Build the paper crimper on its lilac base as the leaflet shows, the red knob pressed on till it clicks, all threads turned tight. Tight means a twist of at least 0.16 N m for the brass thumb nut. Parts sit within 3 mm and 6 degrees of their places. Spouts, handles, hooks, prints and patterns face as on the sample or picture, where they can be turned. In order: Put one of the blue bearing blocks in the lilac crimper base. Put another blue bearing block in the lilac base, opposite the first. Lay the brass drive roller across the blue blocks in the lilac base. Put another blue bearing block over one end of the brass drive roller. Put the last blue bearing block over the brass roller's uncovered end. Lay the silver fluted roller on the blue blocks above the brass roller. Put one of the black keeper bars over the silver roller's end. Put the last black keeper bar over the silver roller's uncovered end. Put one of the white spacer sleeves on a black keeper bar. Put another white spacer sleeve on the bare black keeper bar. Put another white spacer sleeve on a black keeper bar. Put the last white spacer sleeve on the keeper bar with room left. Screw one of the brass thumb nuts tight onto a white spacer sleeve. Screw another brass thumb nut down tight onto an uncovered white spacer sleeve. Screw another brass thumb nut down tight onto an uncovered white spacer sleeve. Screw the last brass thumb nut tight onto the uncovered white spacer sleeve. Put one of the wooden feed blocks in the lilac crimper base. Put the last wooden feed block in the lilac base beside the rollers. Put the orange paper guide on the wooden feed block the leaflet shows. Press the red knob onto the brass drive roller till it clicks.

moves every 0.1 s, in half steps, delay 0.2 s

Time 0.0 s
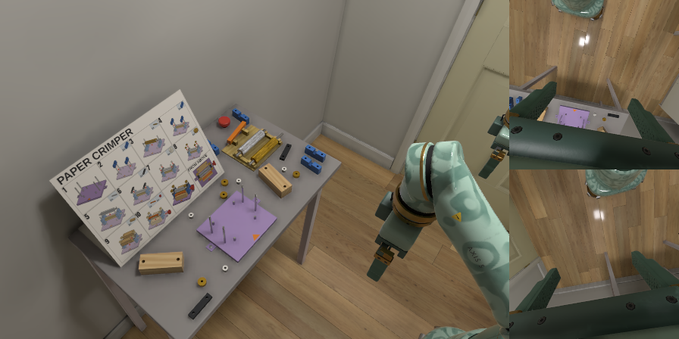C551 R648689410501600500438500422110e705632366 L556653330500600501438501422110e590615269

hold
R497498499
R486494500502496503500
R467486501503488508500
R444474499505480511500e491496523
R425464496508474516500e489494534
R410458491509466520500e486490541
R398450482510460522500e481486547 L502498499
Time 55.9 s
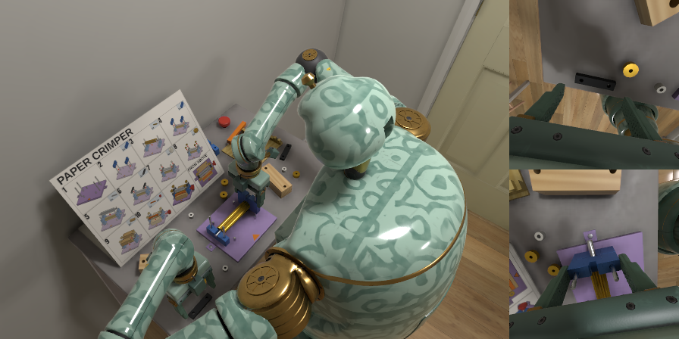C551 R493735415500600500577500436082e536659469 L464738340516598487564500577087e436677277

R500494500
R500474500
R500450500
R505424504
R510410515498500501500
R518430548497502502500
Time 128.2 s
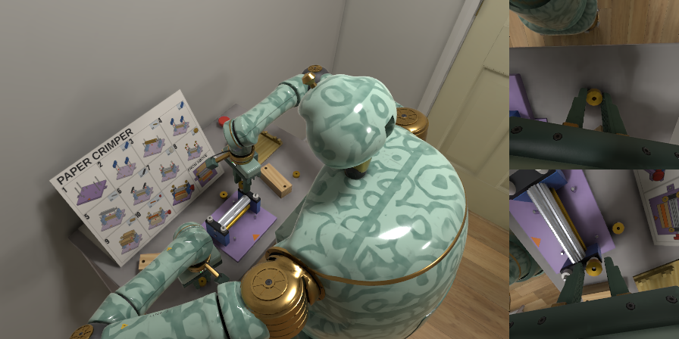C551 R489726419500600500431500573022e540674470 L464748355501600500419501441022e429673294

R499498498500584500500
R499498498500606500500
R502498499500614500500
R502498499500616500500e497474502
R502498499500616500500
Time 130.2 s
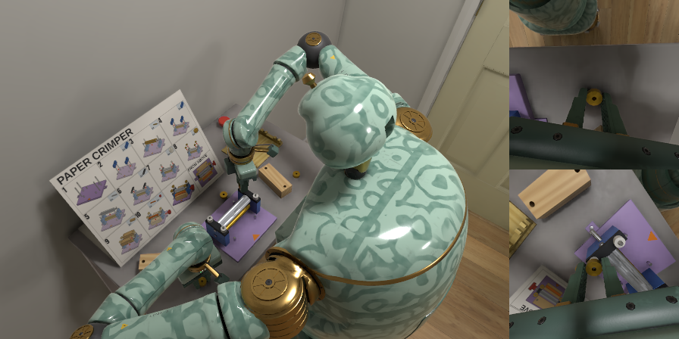C551 R488726419500600500524500403024e535645467 L464748355501600500419501441022e429673294

R502498499500598500500
R502498499500578500500
R500498500500546500500
hold
hold
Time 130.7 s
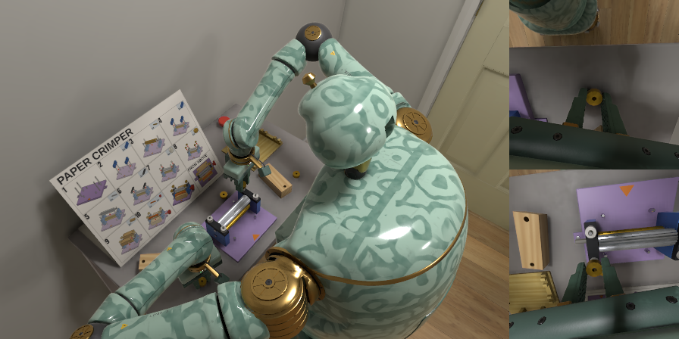C551 R489726419500600500441500419022e534636463 L464748355501600500419501441022e429673294

R500498500500500500500
R500498500500506500500
R500498500500534500500
R500498500500558500500
R500498500500546500500
hold
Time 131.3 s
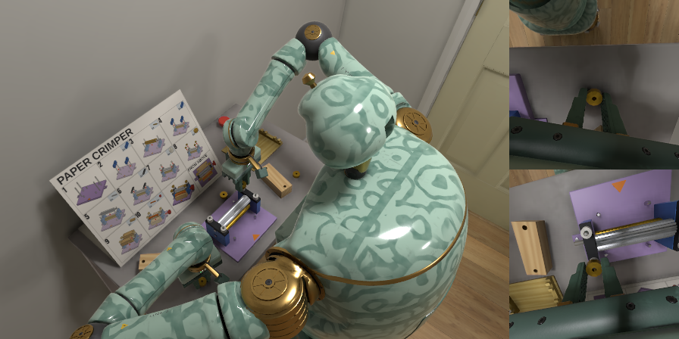C551 R489726419500600500429500430022e533634462 L464748355501600500419501441022e429673294

hold
hold
R500498500500534500500
R500498500500562500500
R500498500500552500500
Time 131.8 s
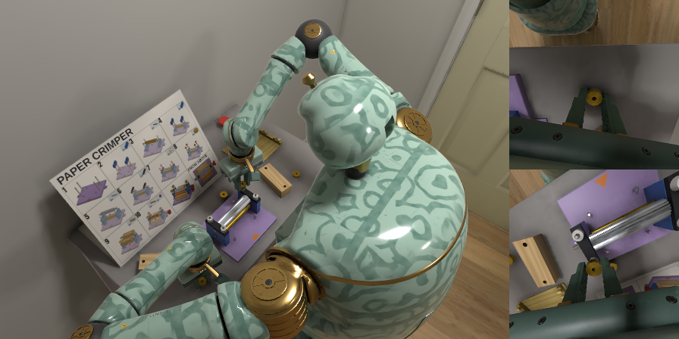C551 R489726419500600500419500442022e533633461 L464748355501600500419501441022e429673294

hold
hold
hold
R500498500500500500510
hold
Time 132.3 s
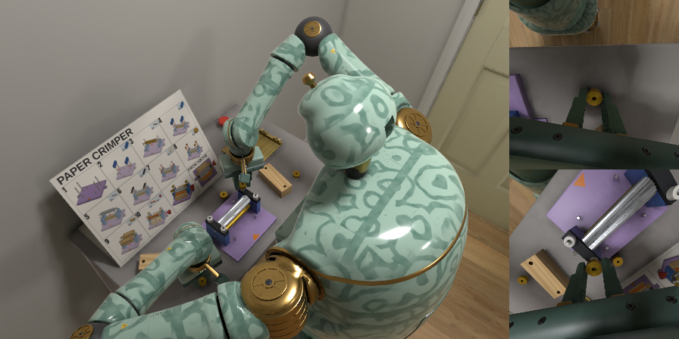C551 R489726419500600500406500467023e532631460 L464748355501600500419501441022e429673294

hold
hold
R502488499 L502492499
R502468499 L500472500
R516460509 L506448513500486500500
R541474525 L516434530500466500500
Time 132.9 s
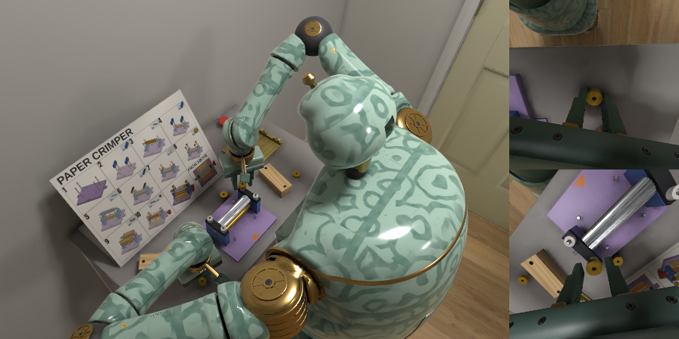C551 R489724419500600500406500467033e534629460 L464747355501600500419501441022e429672294

R564500541 L525430548500448500500
R577524549e566512547 L528434559500440500500
R582536550500498500505e571528551 L529438565500434500500
R581542549e581554559 L530442566500432500500
R581542549e594580560 L532448565500434500500
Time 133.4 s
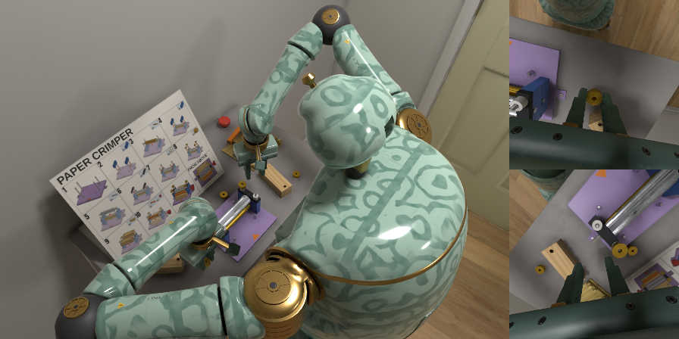C551 R502723428500600500406500467033e549629470 L468730365500600500447500415022e426661310

R582544550e606590554 L534460564500438500500
R580540550e612584537 L531470556502448499500
R575538546e612574523 L525482541502462499500
R562530538e596558510 L516490523502476499500
R546522529502498499500e572538502 L507496510
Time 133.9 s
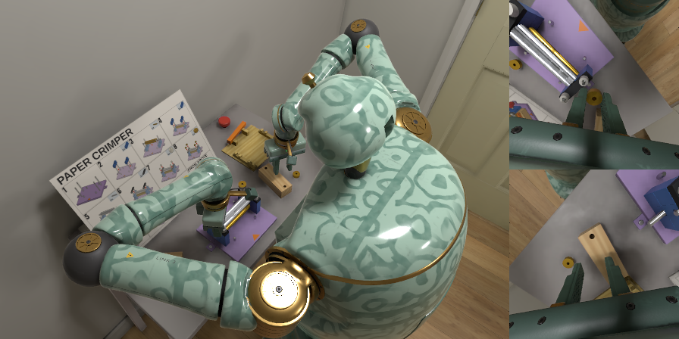C551 R523734441500600500406500466038e577650482 L476720381500600499498499400022e429650329

R527514518e540520499
R512506507
hold
hold
hold
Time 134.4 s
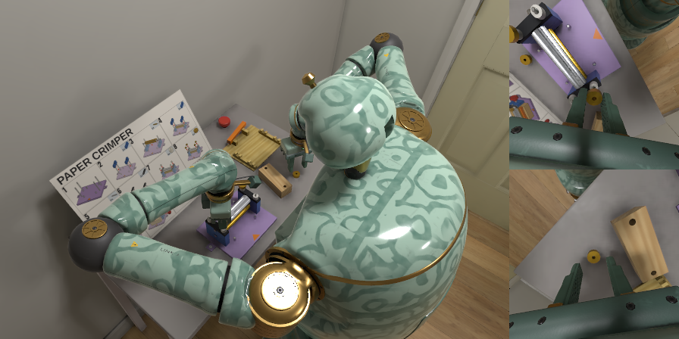C551 R532738446500600500406500465038e588655482 L478719383500600500505500400022e430649331

L500514500
L500528500
L500530500
L500522500
L500512500
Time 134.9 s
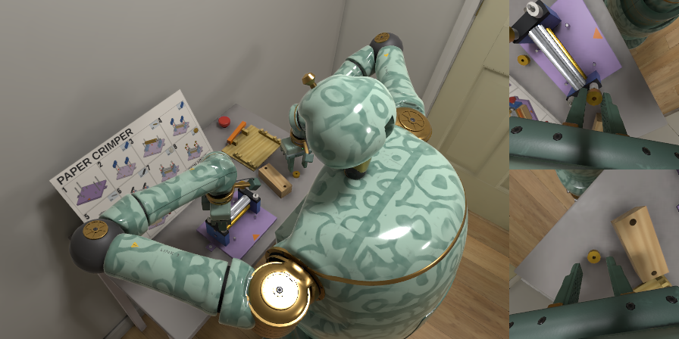C551 R532738446500600500406500465038e587655482 L477723383500600499505499400022e429653331

hold
hold
L500500500500528500500
L500500500500558500500
L502500499500584500500
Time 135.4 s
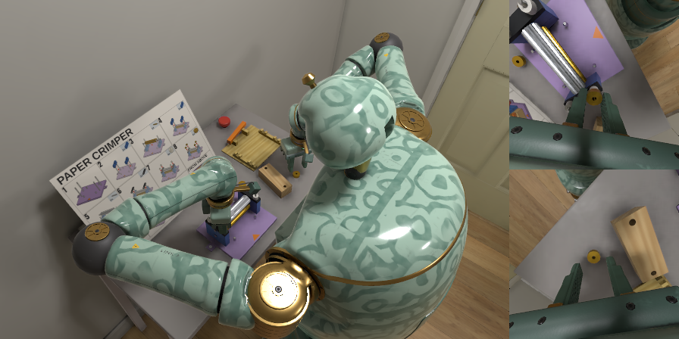C551 R532738446500600500406500465038e587655482 L477725383500600499503499400022e429654331

L502500499500600500500
L502500499500608500500
L502500499500610500500e499532496
L502500499500610500500
L502500499500610500500
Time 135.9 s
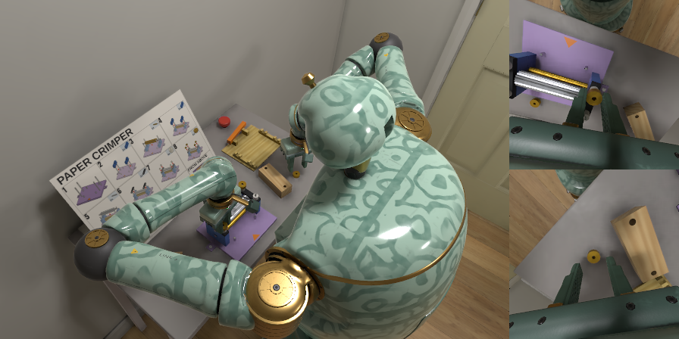C551 R532738446500600500406500465038e587655482 L477725384500600500428500430022e429660330

L502500499500610500500e503532498
L502500499500610500500
L502500499500610500500
L502500499498610501500e504532499
L502500499498610501500
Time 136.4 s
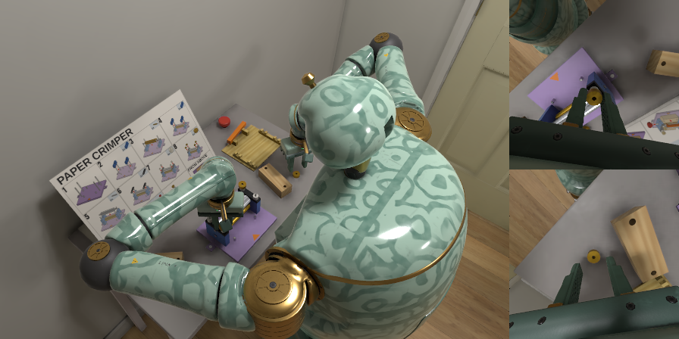C551 R532738446500600500406500465038e587655482 L478725384501600500402501522022e429668329

L502498499500612500500
L502498499499610498500e505534497
L501498497499610498500
L501498497500610500500
L501498497500610500500e508534497
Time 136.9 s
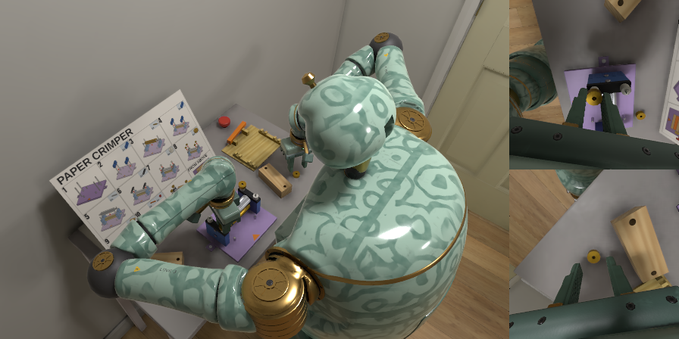C551 R532739446500600500406500465038e587655482 L478725384501600499466501594022e431676329

L501498497500610500500
L501498497500610500500
L501498497500610500500e512534497
L501498497500610500500
L501498497499612498500
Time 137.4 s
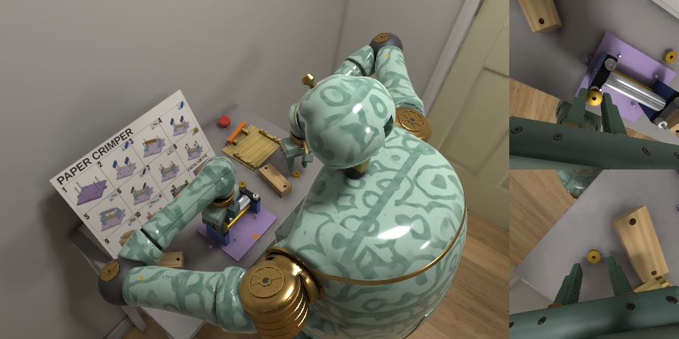C551 R532738446500600500406500465038e587655482 L478725384500600499560500580022e433685328

L501498497499610498500
L499498498501610497500
L499498498502610499500e503510498
L499498498500610500500e497498499
L499498498500608500500e498496501
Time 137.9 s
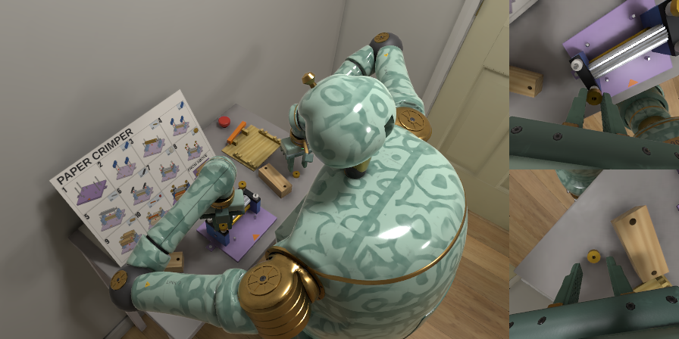C551 R532739446500600500406500465038e587655482 L477725384501600500600499493022e436691328

L499498498500594500500e500496500
L500498500500574500500
L500498500500542500500
hold
L499498498500502500500
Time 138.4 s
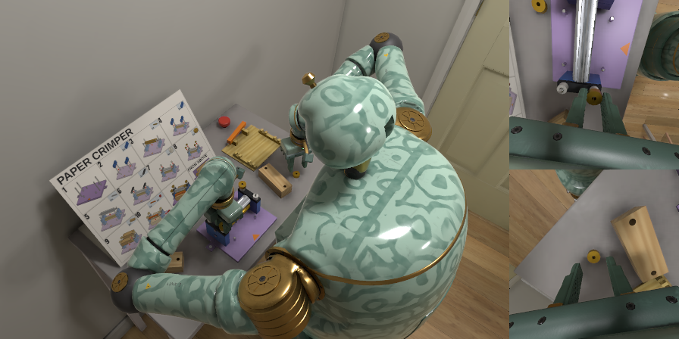C551 R532738446500600500406500465038e587655482 L477725384501600500563500422022e436692328

hold
hold
L502498499498472501510
L502498499498440501509
L502498499500412500500
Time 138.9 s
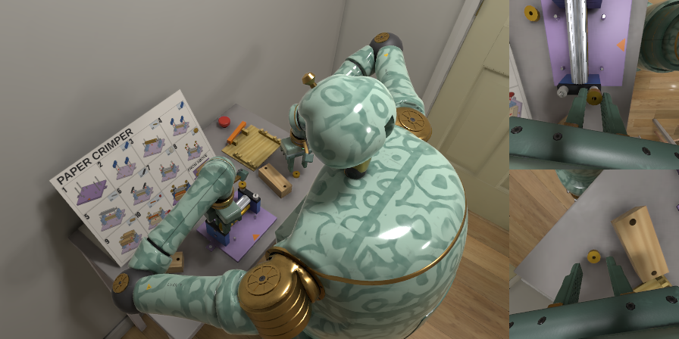C551 R532738446500600500406500465038e587655482 L477725384501600500566500425033e436691328

L502500499500396500500
L502498499500388500500e487468499
L500498500500386500500
L500498500500386500500
L500500500501386502500
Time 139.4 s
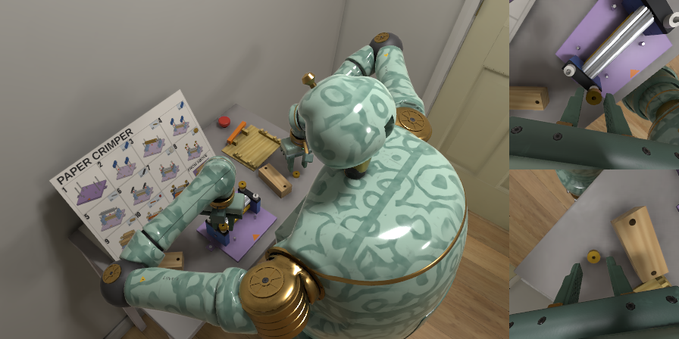C551 R532738446500600500406500465038e587655482 L478725384501600499600499496031e433684328

L502500499501388502500e491470501
L502498499500388500500
L500498500500386500500
L500498500500386500500e494470502
L502498499500388500500
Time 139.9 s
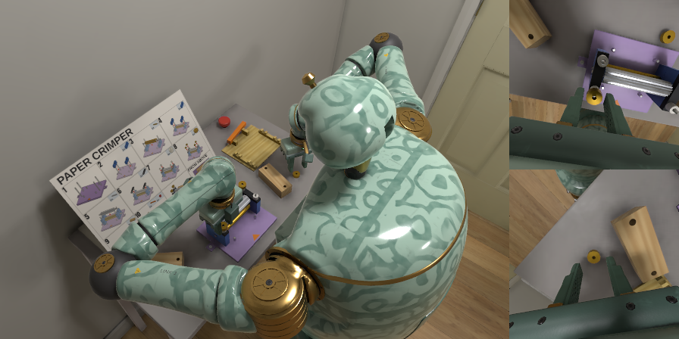C551 R532738446500600500406500465038e587655482 L478725384501600499546500589031e430673329

L502500499500388500500
L500498500500386500500
L500498500500386500500e497472502
L500498500500386500500
L502500499500386500500
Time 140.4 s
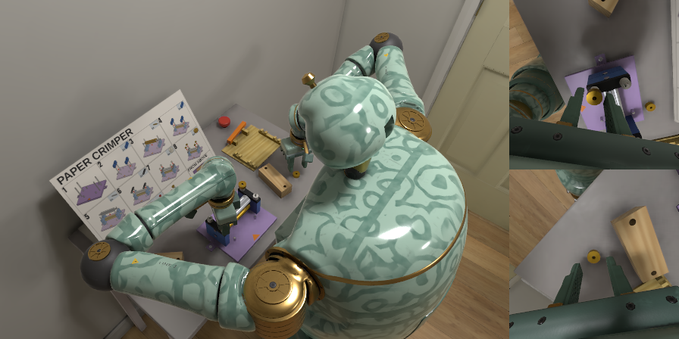C551 R532738446500600500406500465038e587655482 L478725384501600500448501585031e429665330

L502498499500386500500
L502498499500388500500
L500498500500388500500e501474504
L500500500500386500500
L499500498500386500500
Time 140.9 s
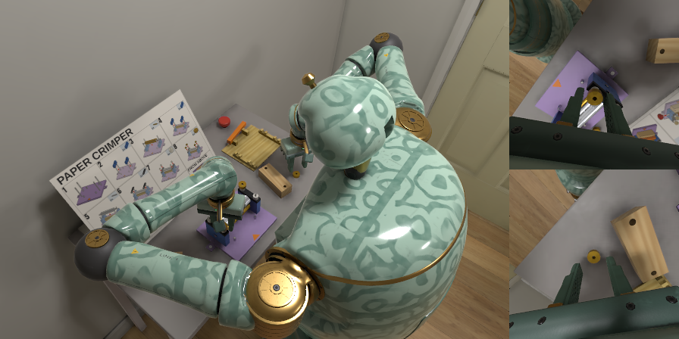C551 R532738446500600500406500465038e587655482 L478725383501600500401501511031e429658331

L499498498500386500500
L502498499500386500500e503474505
L502498499500386500500
L500500500500388500500
L500500500500390500500
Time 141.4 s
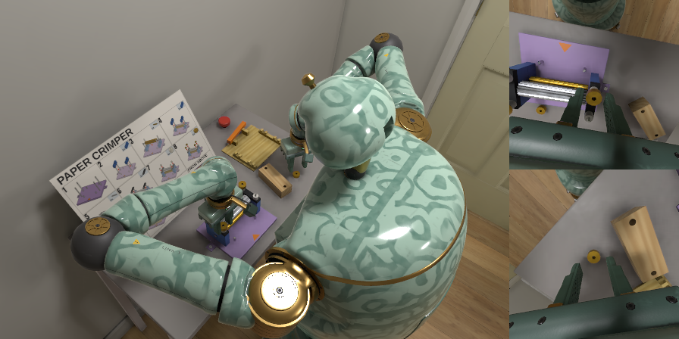C551 R532738446500600500406500465038e587655482 L478725383501600499449500414031e430649333

L500498500500404500500
L502498499502428499478e514456510
L502498499502484499500e513460508
L500498500500542500500
L500498500500584500500
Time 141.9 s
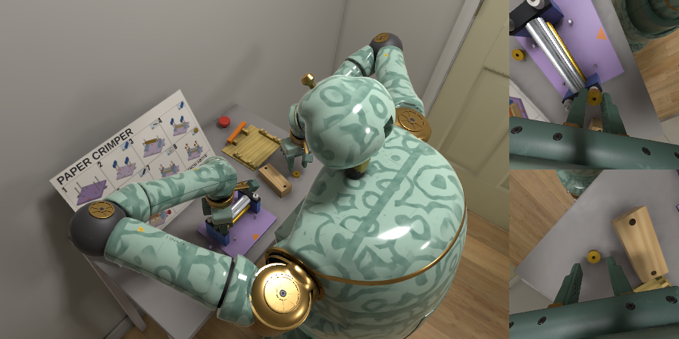C551 R531738446500600500406500465038e587655482 L477725383501600500516499401021e432642334

L500496500500604500500
L500498500501612502500
L500498500501612502500e492536491
L499498498500614500500
L499498498500614500500
